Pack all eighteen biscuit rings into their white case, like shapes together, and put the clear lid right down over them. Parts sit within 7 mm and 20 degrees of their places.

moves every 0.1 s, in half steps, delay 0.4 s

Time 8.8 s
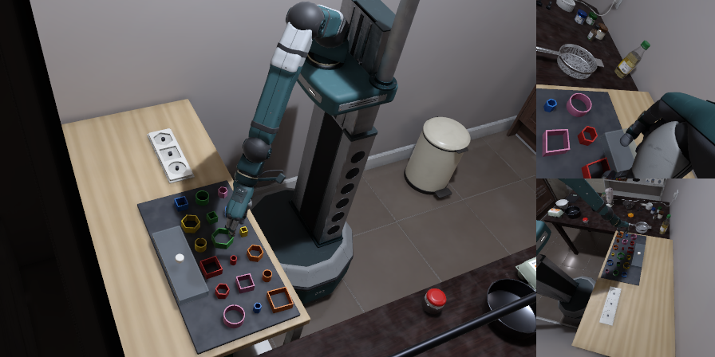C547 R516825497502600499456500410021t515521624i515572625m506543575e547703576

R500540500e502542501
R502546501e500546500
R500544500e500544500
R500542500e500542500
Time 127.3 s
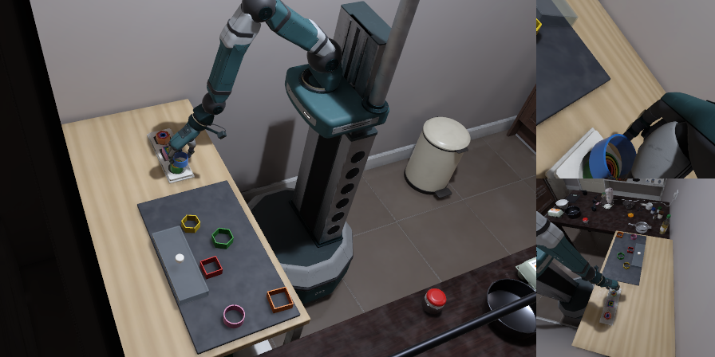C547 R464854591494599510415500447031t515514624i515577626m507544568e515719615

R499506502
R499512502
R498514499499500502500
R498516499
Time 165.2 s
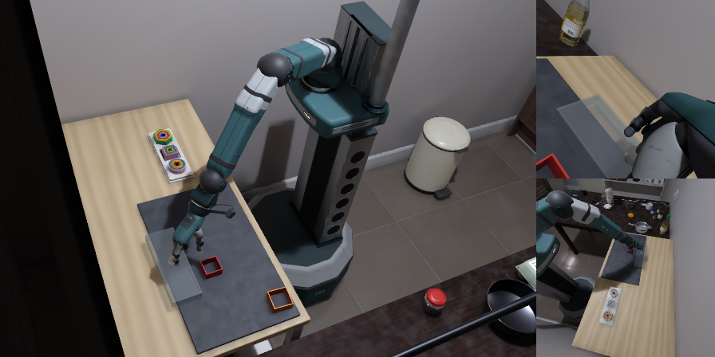C547 R485851492510597480425494434045t515505624i515589625m506543574e533740576

R535538509485518483500
R519530503492510490500
hold
hold
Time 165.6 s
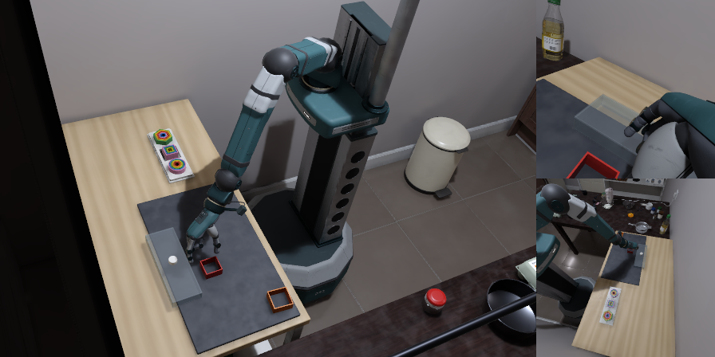C547 R496854494519590461412498452045t515505624i515589625m506543574e536738575

hold
R504512493t500505500i500495500
R507526486500498500500
R506532487i500495500
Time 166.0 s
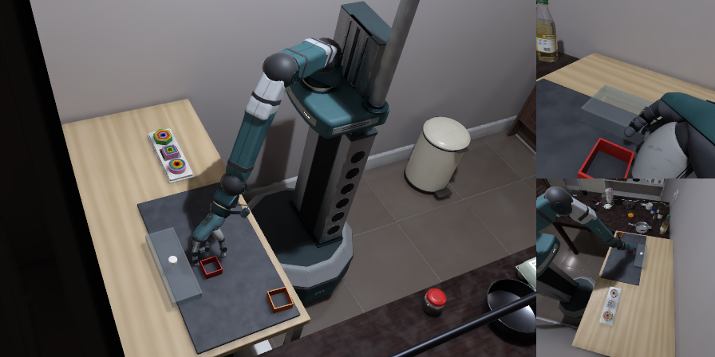C547 R498858494522587456410500456045t515505624i515589625m506543574e536740574

R502526494t500504500i500495500
R500514500t500504500i500495500
Ri500495500
Rt500503500i500495500
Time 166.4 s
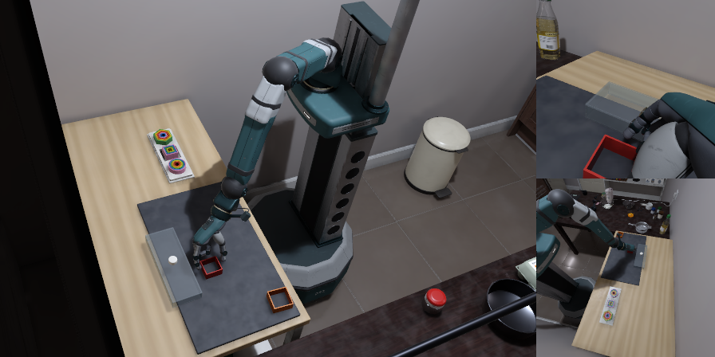C547 R499862492522587457411500455039t515509624i515584625m506543574e536744572

Rt500503500i500495500
Rt500499500i500499500
Rt501503500i501497500m500500499
R500500500502498501500t501504500m500500497
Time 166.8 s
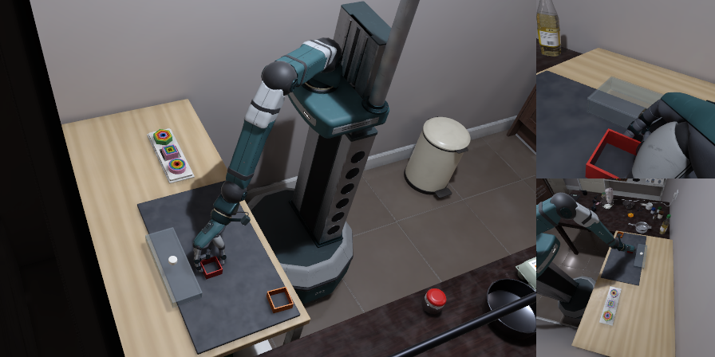C547 R499864492522587457411500455032t515513624i515577626m506543574e536745571

R501500498512486508500t500505500i500496500
R501500496523474516500i500496499m500500497
R502498494530464520500i500495499m500500497
R503498492530458523500
R503498492530452527500
R504500493529450529500
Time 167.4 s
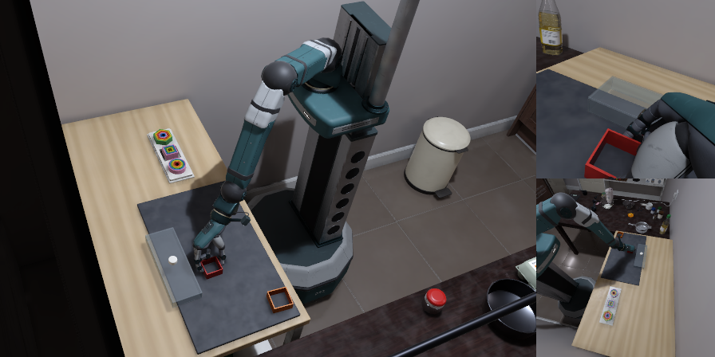C547 R499864492521590463414499450031t515514625i515577626m506543571e536745571

R506500494525448531500
R508500496521446533500
R507500497517446536500
R507500497514448536500
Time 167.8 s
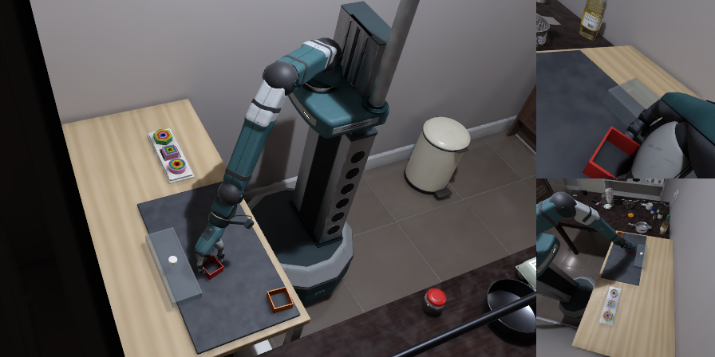C547 R499864491512599488433499425031t515513625i515577625m506543569e537745571

R507500500511450537500
R507502500507452536500
R508502503505458535500
R505498503502466530500
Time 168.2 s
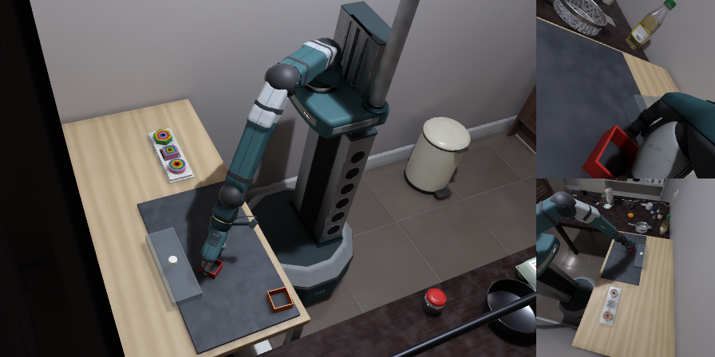C547 R500864491490599503466499406031t515513625i515577625m506543569e539746570

R502470501498494506500
R495444504496522481500
R484430523497540469500
R474436550497544469500
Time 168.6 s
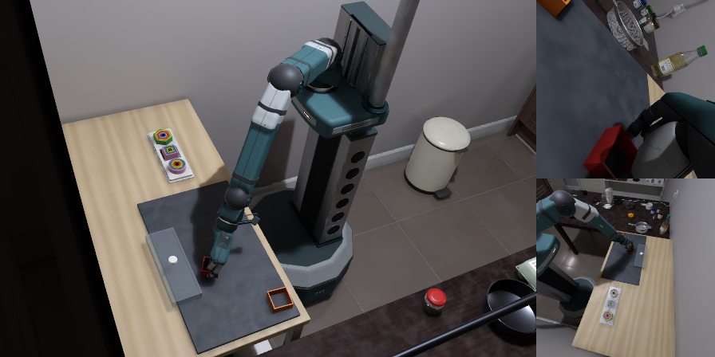C547 R500864491464593501498500400031t515513625i515576625m506543569e541745569

R462456585497538479500
R452478615499530490500
R446492630501524496500
R444498633501524498500
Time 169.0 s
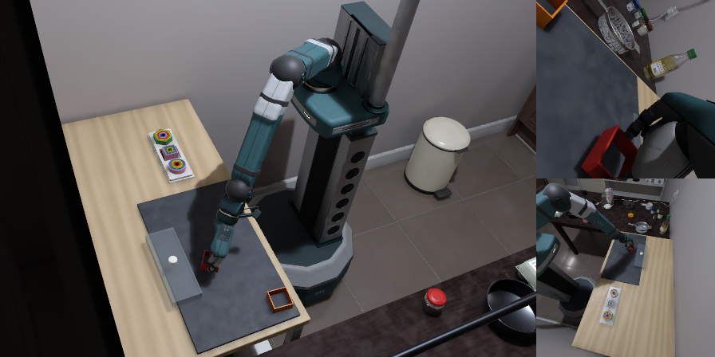C547 R499853494475597503483499402031t515513625i515576625m506543568e540734574

R446500635500524500500
R444502636502524501500
R444500636503524499500
R443502635503526499500
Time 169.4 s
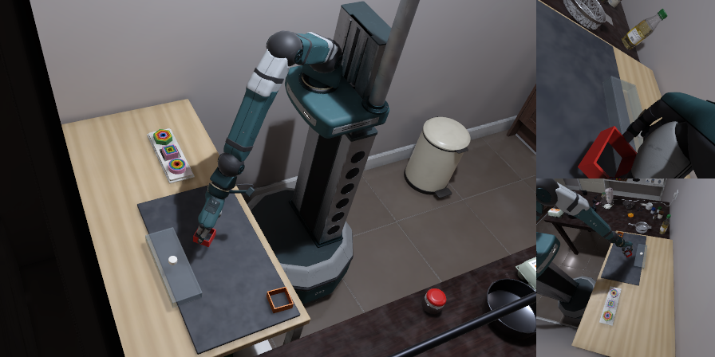C547 R490849517484598506462499407031t515513625i515576625m506543568e535724585

R443500635500528500500
R442500637500530500500
R443500638502530501500
R443502638503530499500
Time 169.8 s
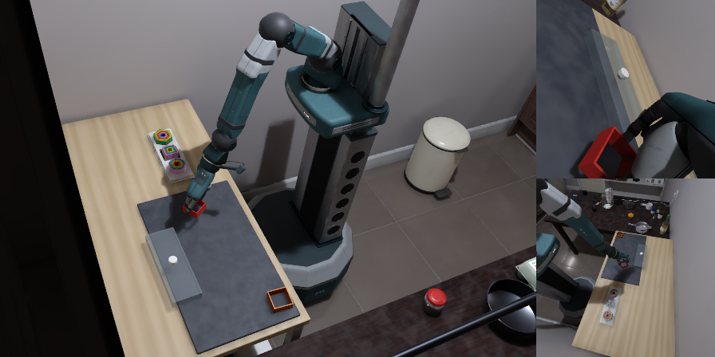C547 R480849544485598509447500415031t515513625i515576625m506543568e528718596

R442500640502530501500
R442500640502532501500
R444506636502532501500
R447514626502530501500
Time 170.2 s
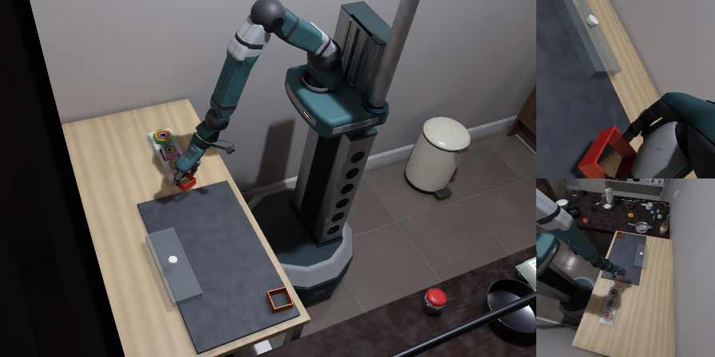C547 R470849571487599512430500428031t515513625i515576625m506543568e522716608

R459530597502522501500
R473542566502514501500
R488534535
R494514516
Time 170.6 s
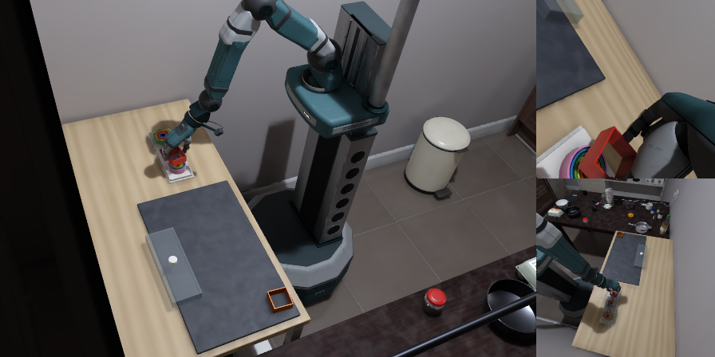C547 R459850597490599514416500446031t515513625i515576625m506543568e515716621

hold
hold
hold
hold
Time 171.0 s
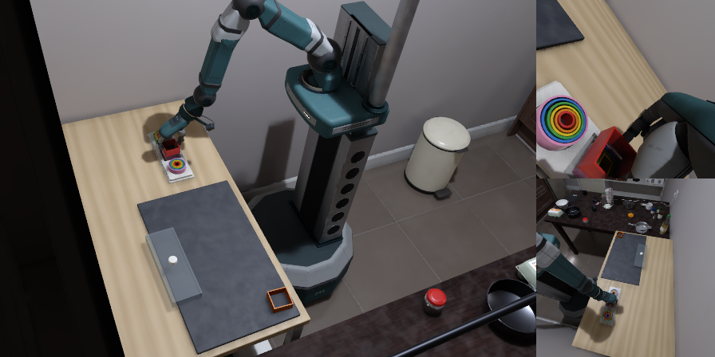C547 R455856608491598516412500453031t515513625i515576625m506543568e511721624

R500512500497504501500
R500526500496506499500
R500530500
R500524500499502502500
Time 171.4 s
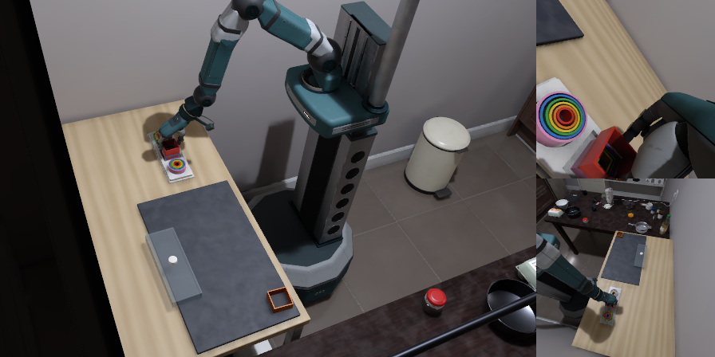C547 R455856609491598516412500453031t515513625i515576625m506543568e510721624

R500516500
R498512499
hold
hold
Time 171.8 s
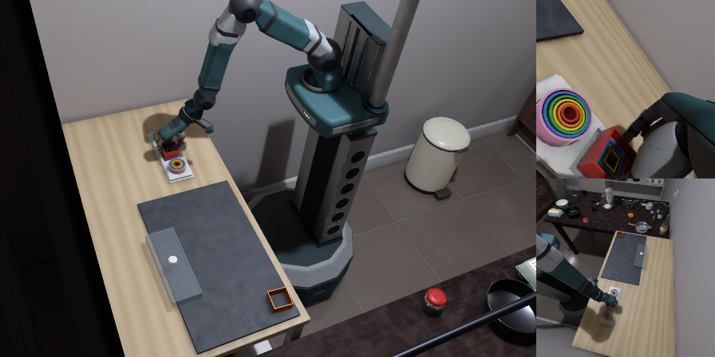C547 R455862609492599514410499455031t515513625i515576625m506543568e508725624

hold
hold
Rt501502500i500498500
Rt501500500i500500501
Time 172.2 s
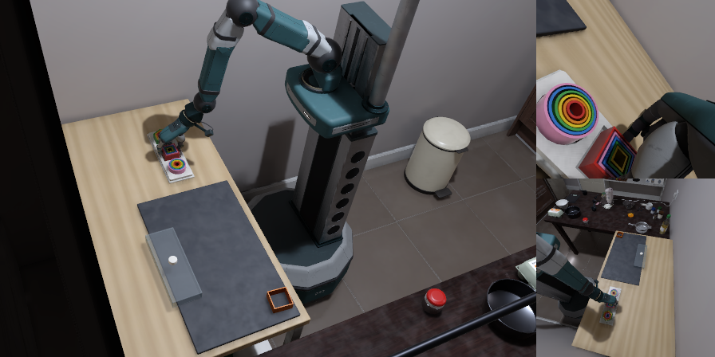C547 R454863609491599514410498456032t515513625i515576625m506543568e507726624

Rt500498500i500502500
Rt500496500i500504500
Rt500489500i500512500m500500502
Rt500489500i500514500m500500503
Rt500492500m500500504
Rm500500504
R502482497500500500500i500501500
R508448491500498500500
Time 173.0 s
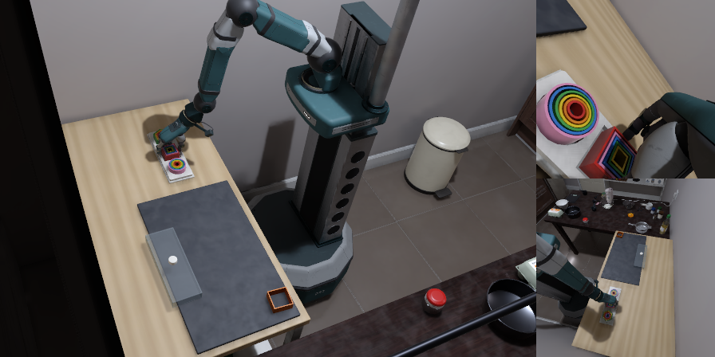C547 R454863609491599514410498456046t515504625i515588626m506543570e507726624

R525434466502490501500t500501500
R550448430503476502500
R570472400504466501500
R578490388505462503500
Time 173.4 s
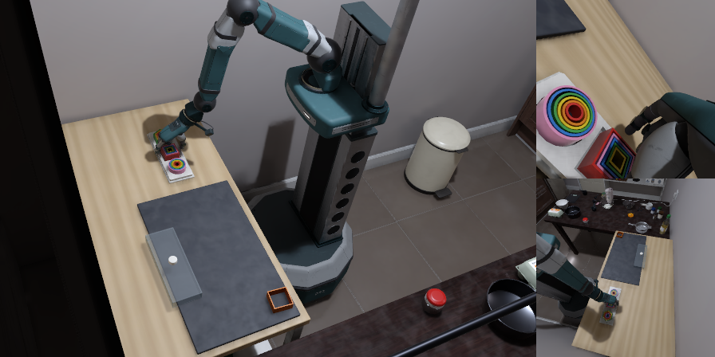C547 R455859608491599514411498455052t515500625i515592626m506543574e509723624

R582498386503462502500
R580500385502460504500
R581502383502460504500
R584502383502460504500
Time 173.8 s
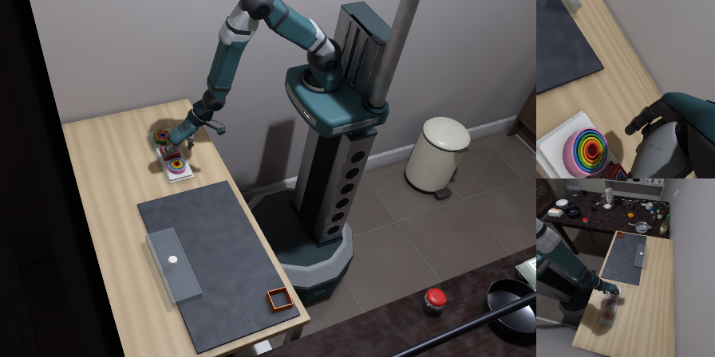C547 R467851591486598514422498438051t515501625i515592626m506543574e518715615

R585502381502460504500
R585500381502460504500
R585502381502460504500
R585502384502462504500
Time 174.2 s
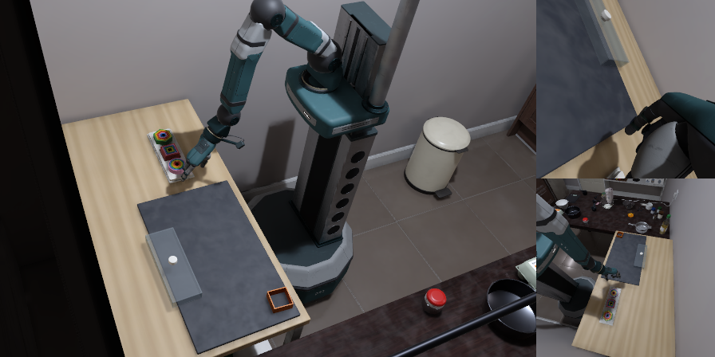C547 R482851569480597512442498419051t515501625i515592626m506543574e526715603

R585502384501462506500
R585500384501464506500
R587500382501464506500
R587500382499466504500
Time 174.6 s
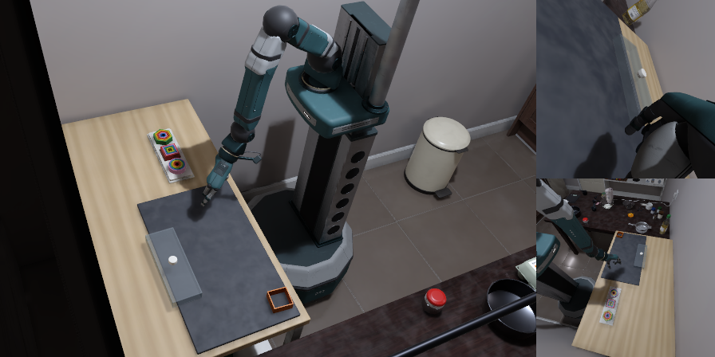C547 R498851546474596508466499406051t515501625i515592626m506543574e536716591

R587502385499468504500
R584502386499468504500
R584502386498470506500
R584500386498470506500
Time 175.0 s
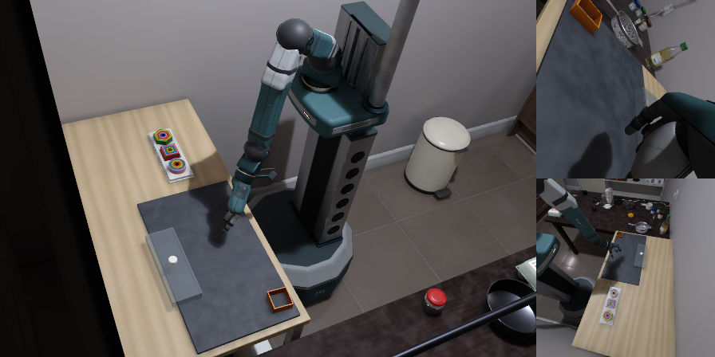C547 R514851523469595502491499400051t515501625i515592626m506543574e546719582

R586500387499472504500
R585500388499474504500
R584502390498476506500
R579506394498476506500
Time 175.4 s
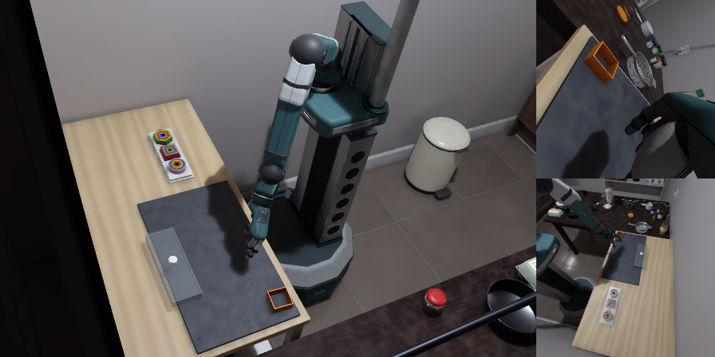C547 R530851500465594495512499401051t515501625i515592626m506543574e555725573

R568516410498480506500
R551534435498486503500
R530536462
hold
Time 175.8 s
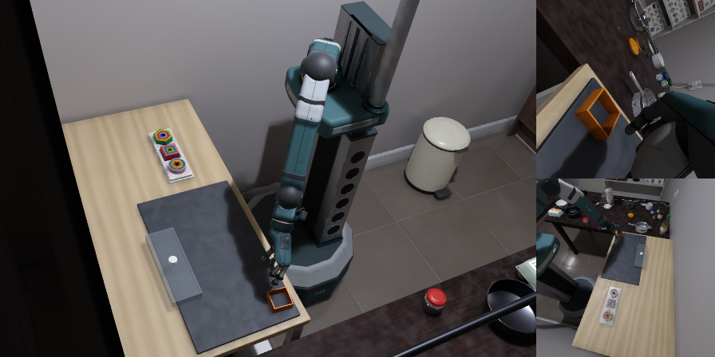C547 R546852477463592489530500404051t515501625i515592626m506543574e563735566

R505504496
hold
hold
R500514500t500503500i500496500
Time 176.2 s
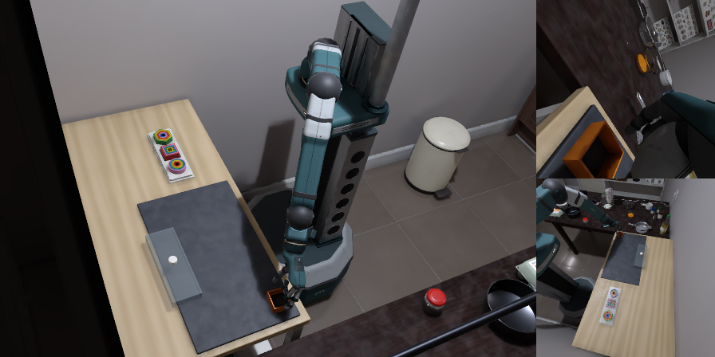C547 R552857468462592486536501407051t515501625i515592626m506543574e567744562

R500526500
R500530500t500503500i500496500
R500524500t500503500i500496500
R499516502t500503500i500496500
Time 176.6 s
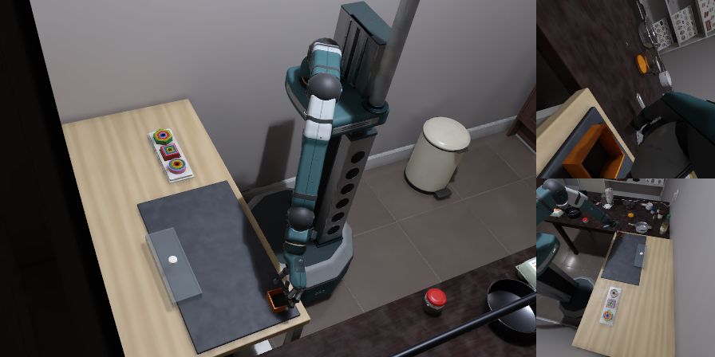C547 R553858468462591486536500407050t515502625i515592626m506543574e567745561

Rt500503500i500496500
Rt500503500i500496500
Rt500503500i500496500
Ri500496500
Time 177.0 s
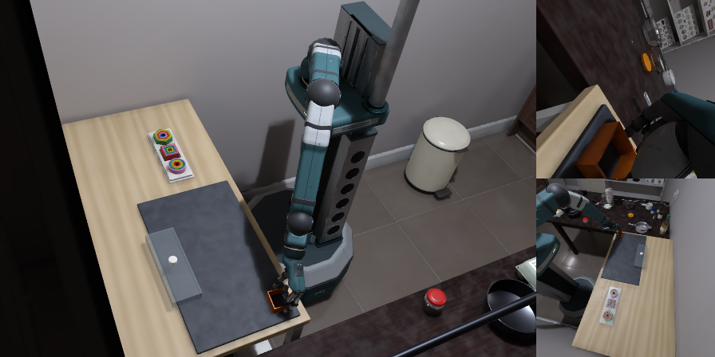C547 R553863468462592486536500407044t515506625i515586626m506543574e567749560

Rt500503500i500495500
R500500500501502498500t500499500i500499500
R498500499503514488500t501503500i501497500m500500498
R495500497507528476500m500500497
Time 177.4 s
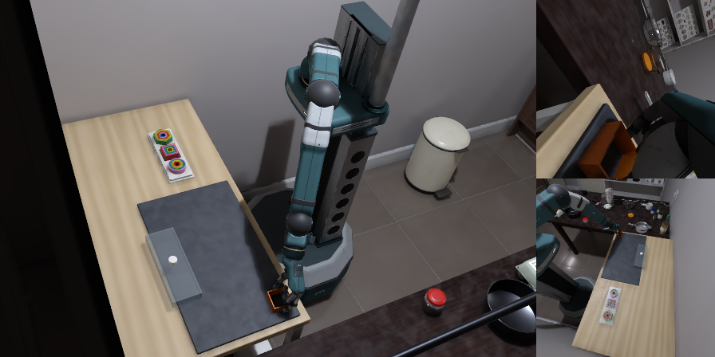C547 R553863468462591486536500407039t515508625i515582626m506543574e567749560

R493500496508540467500t501504500i500497500
R494500498507544464500i500496500m500500497
R494500498503548463500
R493500500500548464500t500504500m500501498
R493500500498546467500
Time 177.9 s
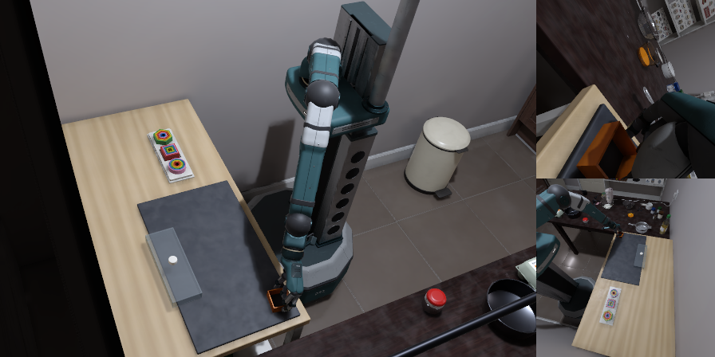C547 R552863467471596493523500403038t515509625i516581626m506543572e566750560

R494496501497536476500
R499470502498506496500
R499444504500476517500
R485432529503466528500
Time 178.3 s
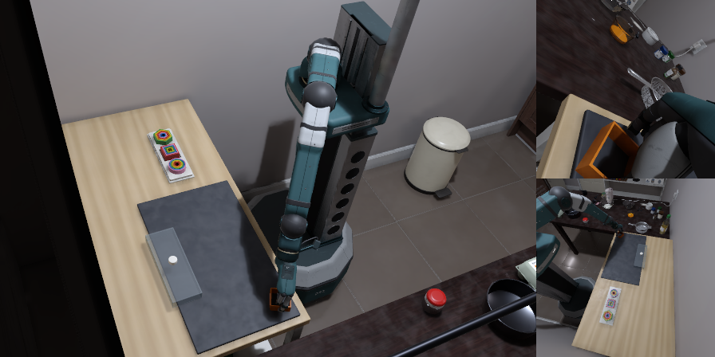C547 R552863467496600500489500401038t515509625i515580626m506544569e564751560

R465438559504472527500
R442460586503490517500
R427482605503506507500
R419498617502516501500
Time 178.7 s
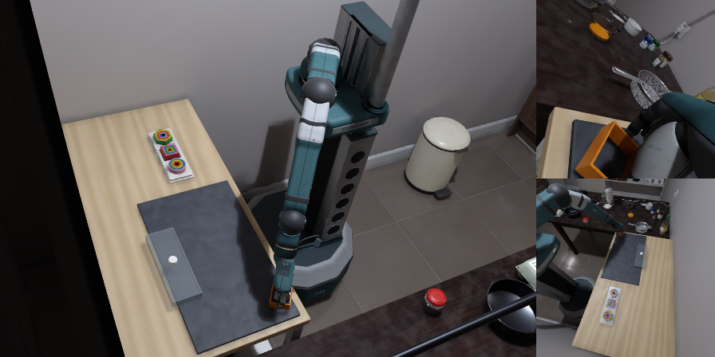C547 R551855469493600500493499400038t515509625i515580626m506544569e564742563

R415500619502520501500
R415500619502522501500
R413500618502522501500
R413500618502524501500
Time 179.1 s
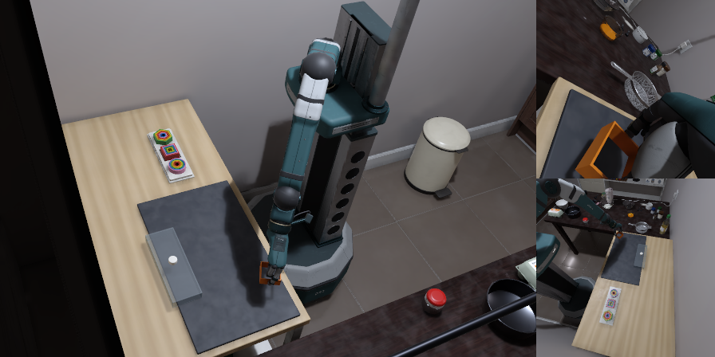C547 R539849486485599500494499400038t515509625i515580626m506544569e558728571

R413500618501526498500
R412500619501528498500
R412502619502528501500
R412502619502528501500
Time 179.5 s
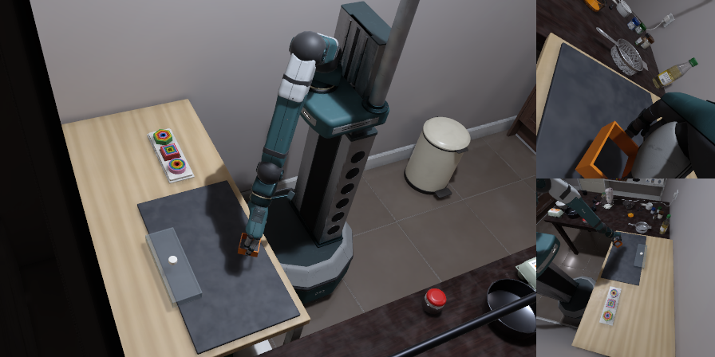C547 R523849510485599502480499402038t515509625i515580626m506544569e549720579

R413502622502530501500
R411500621500532500500
R411500621500534500500
R411500621502534501500
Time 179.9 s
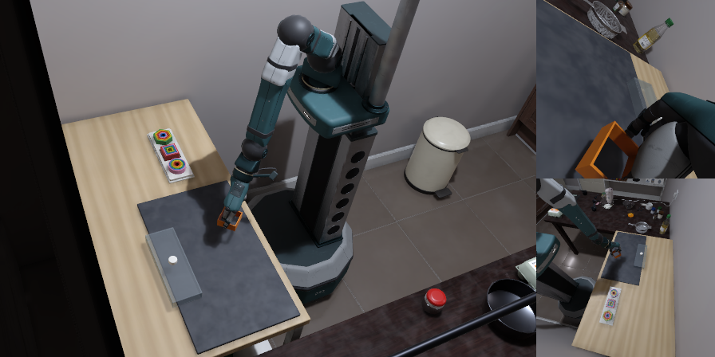C547 R507849533486599505462500408038t515509625i515580626m506544569e540715589

R410500623502534501500
R412500624502534501500
R412500624502534501500
R412500624500534500500
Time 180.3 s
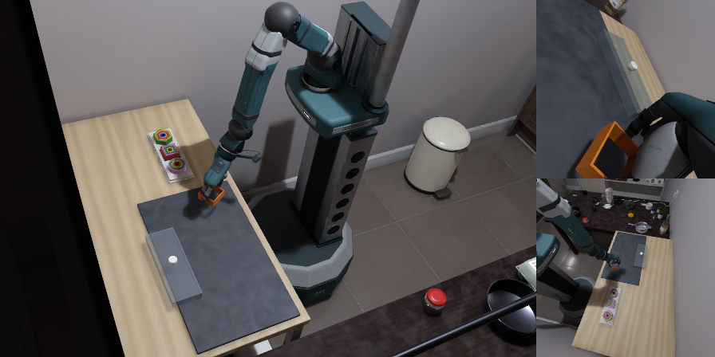C547 R491849557488599508442500419038t515509625i515580626m506544569e530713600

R412502624500534500500
R416506622500532500500
R421510613502530501500
R439528591502522501500
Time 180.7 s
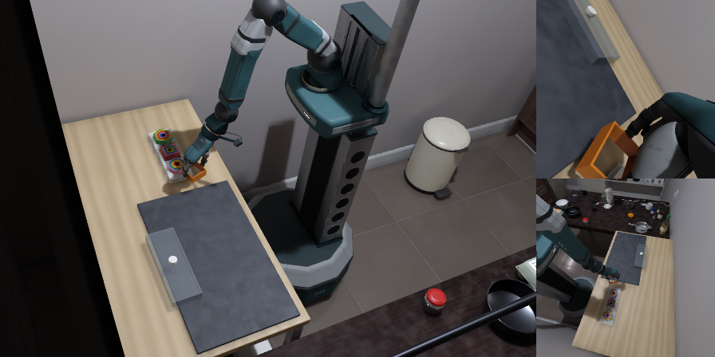C547 R472849583490599511423500437038t515509625i515580626m506544569e522713612

R458542563502514501500
R478532533500508500500t502504500m500500499
hold
R498500506
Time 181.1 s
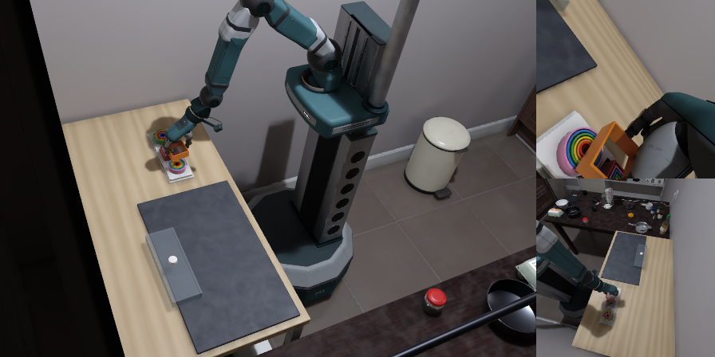C547 R458851602493599513412500452038t515509625i515580626m506544569e514717623

hold
hold
Rt499504500
R500502500502498501500
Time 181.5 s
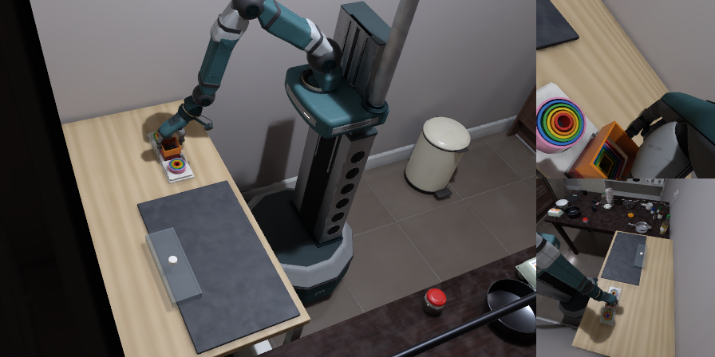C547 R455856608494599513410500457038t516509625i515580626m506544568e511720624

R499504502
R497508501502498501500
R500514500
R501518498
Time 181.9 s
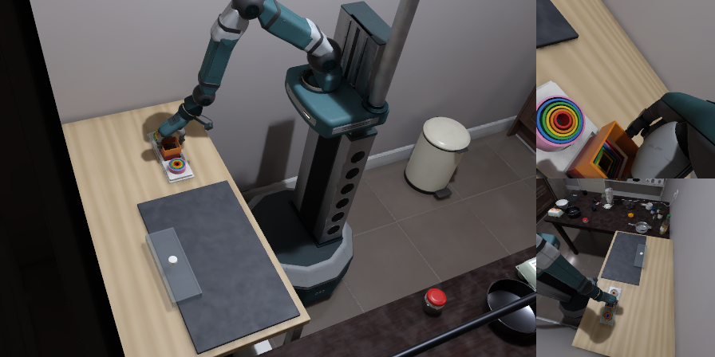C547 R455856608494599513410500457038t516509625i515581626m506544568e511720625

R500520500
R500518500
R500516500
R500512500
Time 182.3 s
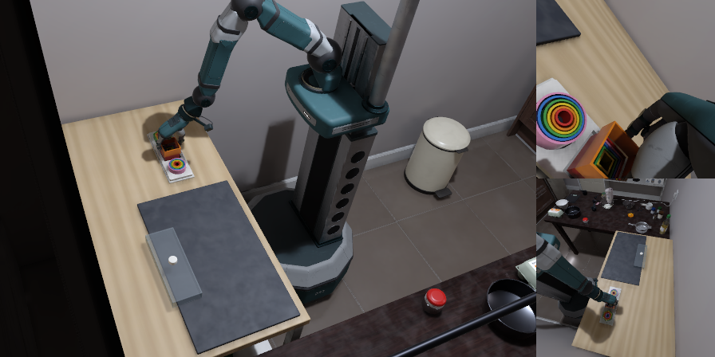C547 R455858609493599514410500455038t515509625i515581626m506544568e509723624

R500510500
R500508500
hold
hold
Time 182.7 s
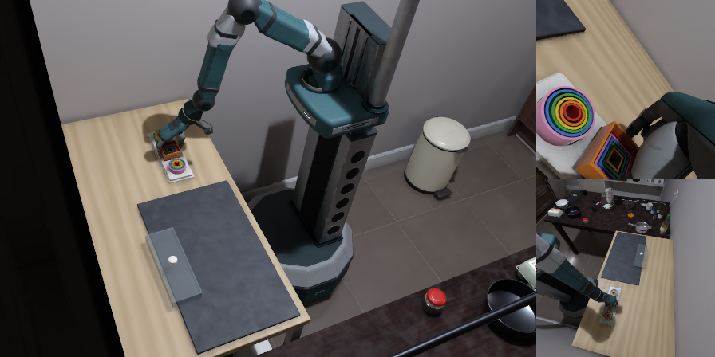C547 R454862609493599514410500455038t515509625i515581626m506544568e507725624

hold
R501498498
R504496498
R504498498
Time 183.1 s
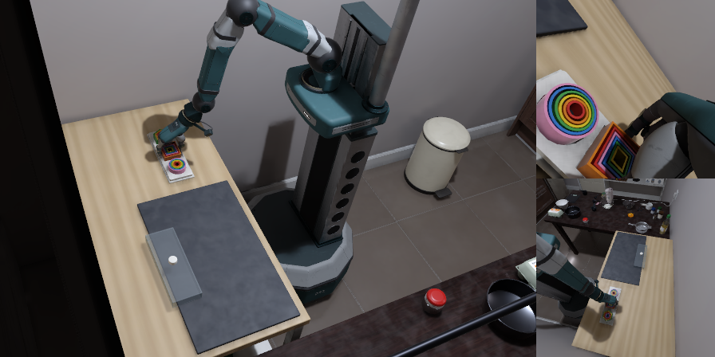C547 R454863608493599514410500455038t515509625i515581626m506544568e507726624

R501502498
hold
R499502502
R499500502
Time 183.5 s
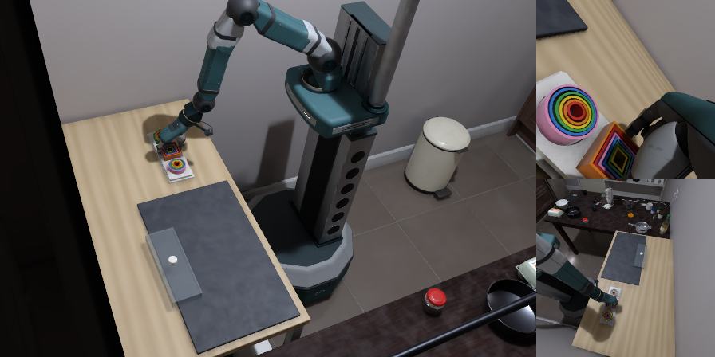C547 R455863608493599514411500455038t515509625i515581626m506544568e507726623

hold
hold
hold
R500504500498502499500t499502500i500498500
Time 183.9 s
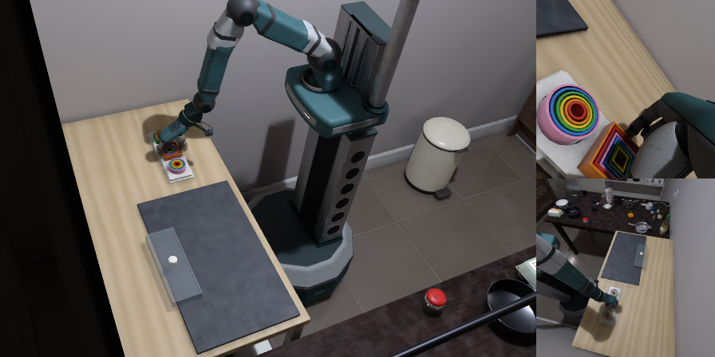C547 R455863608493599514410500455038t515509625i515581626m506544568e507726623

R499508502498504499500t499500500i500499500
R499508502t500498500i500502500
R500498500t501496500i500504500
R502464494500500500500t501496500i500505500
R502430482497500501500i500506500m500500501
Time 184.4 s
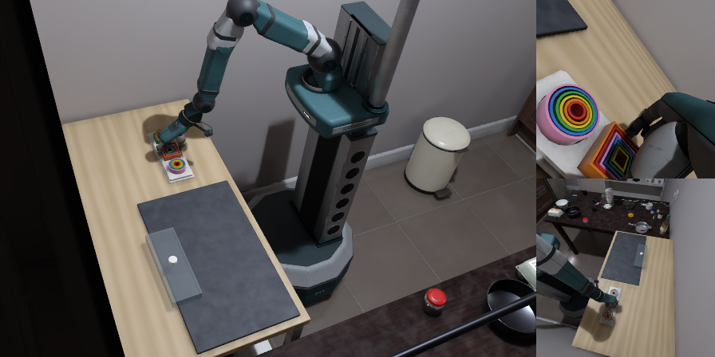C547 R455864608493599513410500457039t515509625i515581626m506544568e507727623

R508422445493498500500t499500500m500500503
R514438404488496497500t500501500m500500505
R517464374486494495500
R518482365483494496500m500500503
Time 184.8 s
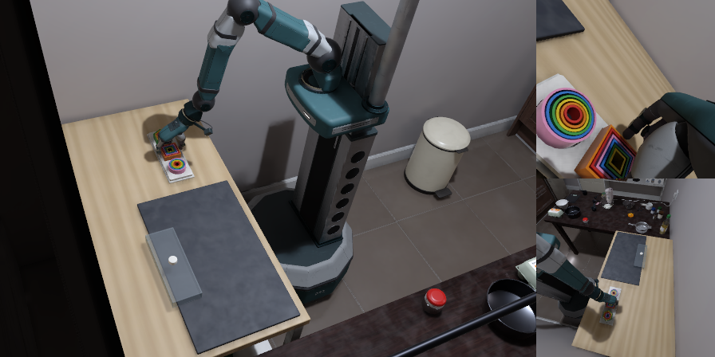C547 R455857607493599512410499457045t516505625i515586626m506544568e510721624

R521494362482494495500
R522500360483496493500
R523502359483496493500m500500501
R521500358483498493500
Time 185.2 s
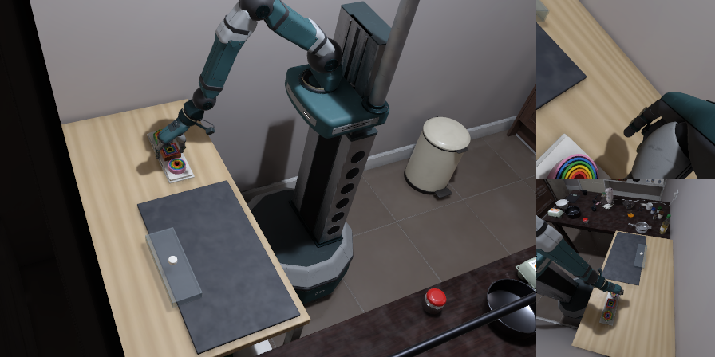C547 R458848581495600501412497453045t515505625i515588626m506544573e517716615

R520500359483498493500
R522500360482500490500
R522502360482500490500
R522502360483502489500
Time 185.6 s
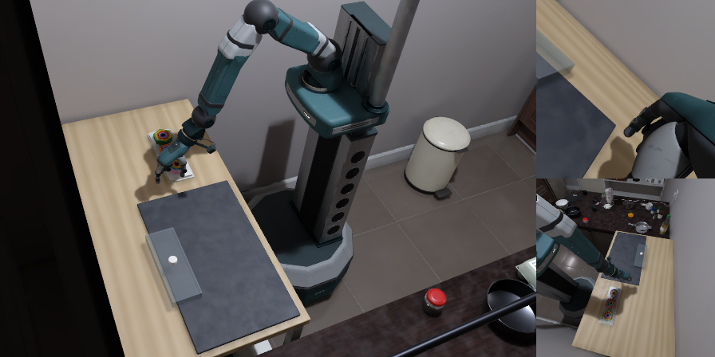C547 R462848556500600491413496452045t515505625i515588626m506544574e520721603

R522502360483502489500
R521500362485502490500
R518500365485504490500
R517502374485504490500
